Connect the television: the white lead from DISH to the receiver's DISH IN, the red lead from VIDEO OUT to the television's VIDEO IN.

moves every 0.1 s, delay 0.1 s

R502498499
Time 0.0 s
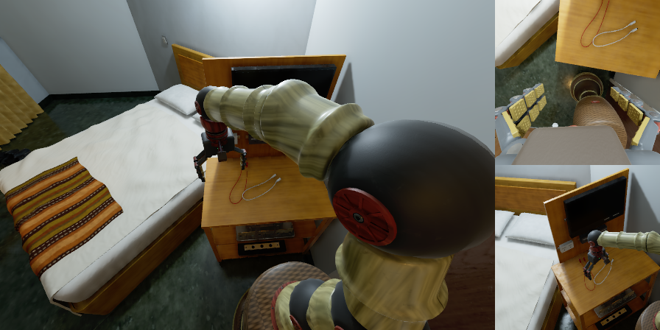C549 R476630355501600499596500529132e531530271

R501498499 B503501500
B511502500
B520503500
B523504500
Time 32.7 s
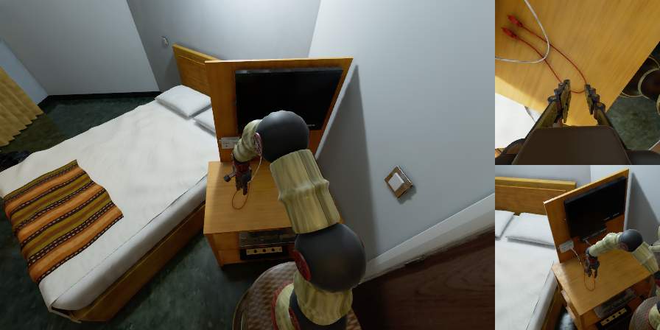C549 R490711387500600504553503415031e515560321

R492541484498515501500
R497533490499509501500
R500523494500504501500
R502516496
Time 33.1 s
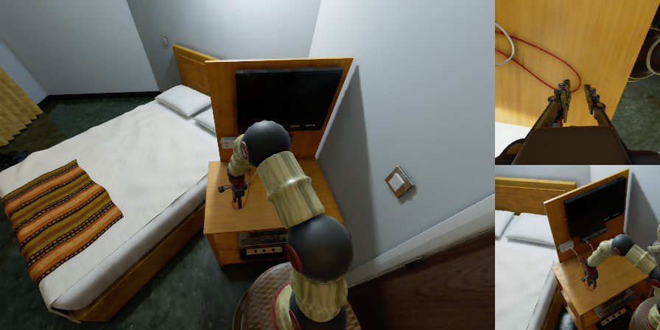C549 R486729379501600500531500405030e510570327

R501507498
hold
hold
hold
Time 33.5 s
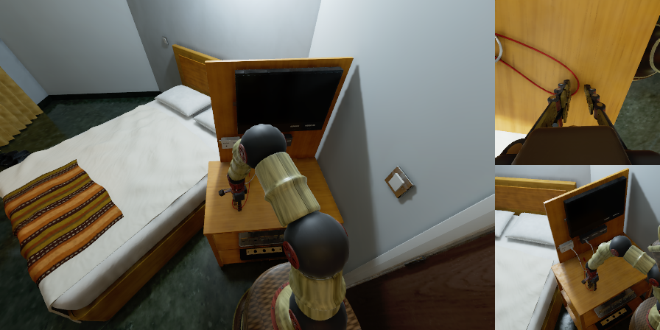C549 R486733378500600500530500405031e508573328

hold
hold
R501499500
R502499500
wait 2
R501498500
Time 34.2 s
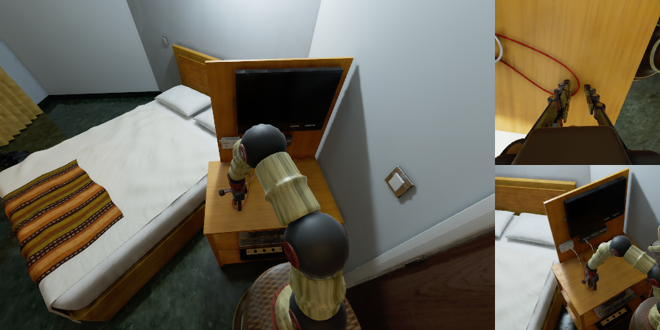C549 R486733378500600500530500405031e509573329

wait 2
R501501499
R502503500
R502503500
R501503500
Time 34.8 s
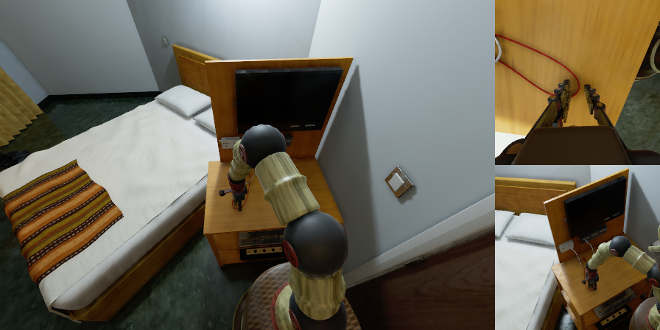C549 R487735378500600500530500405031e509574329

R501504499500501500500
R502504499
R501503500500500500500
R501502500
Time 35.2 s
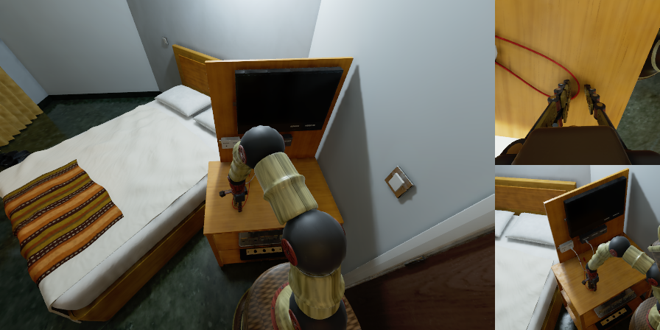C549 R487737378500600500530500405030e508576330

R501502499
R501502499
R501501499
R501498499
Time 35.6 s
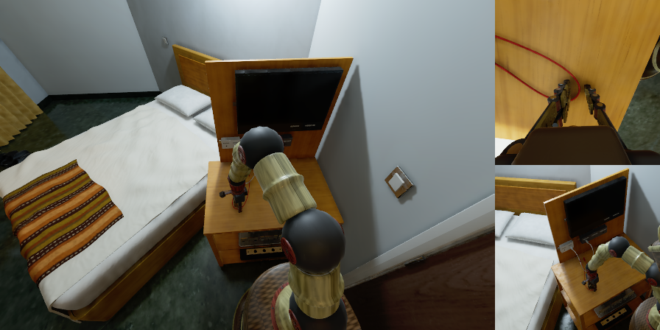C549 R487738379500600500530500405031e508577331

hold
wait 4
R501499500500500500470
R501500500
hold
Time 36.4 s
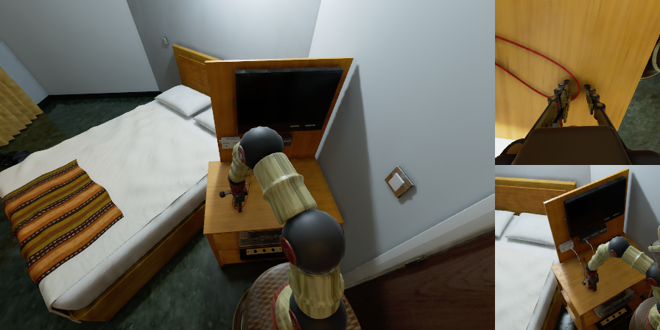C549 R487738379500600500530500405031e508577331

hold
hold
hold
hold
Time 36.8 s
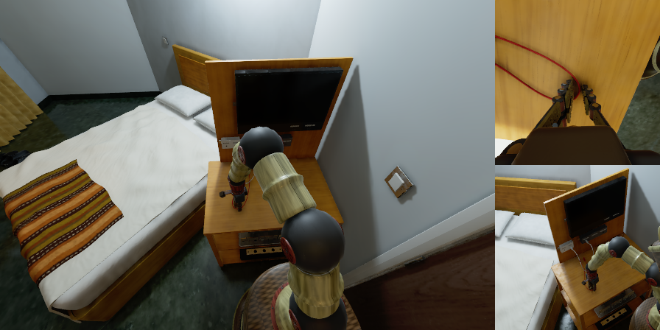C549 R486738379500600500530500405015e508577331

hold
hold
hold
hold
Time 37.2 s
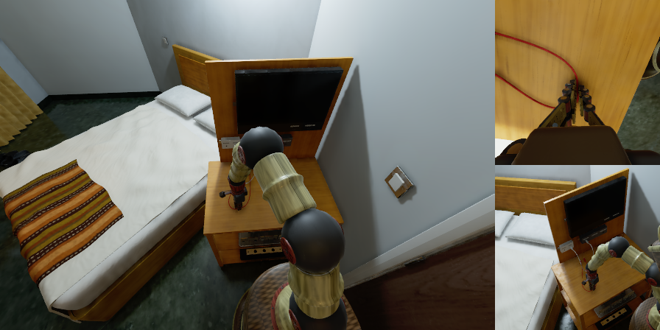C549 R487739379500600500530500405003e508577331

R505496498
R511493495
R519491493500499500500
R526492491500497500500
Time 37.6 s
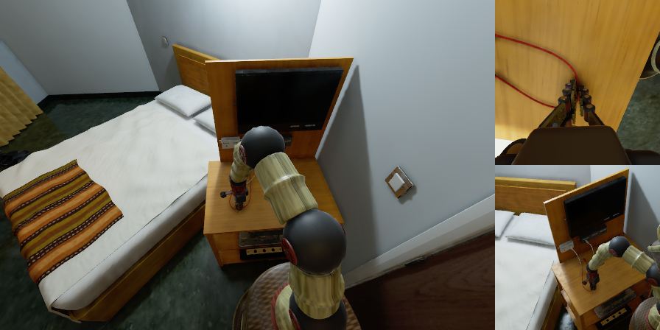C549 R490737377500600500530500405003e511575330

R534494488499495500500
R540495487499493500500
R542496487499491501500
R543497487499490501500
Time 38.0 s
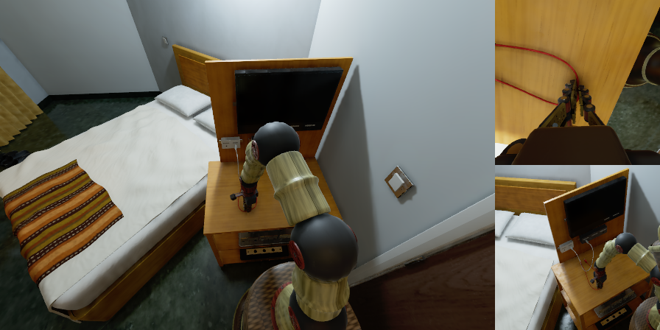C549 R504735372499600499539499408003e520571329

R544497488499489500500
R544497489498488500500
R544498490498487500500
R544499490498486500500
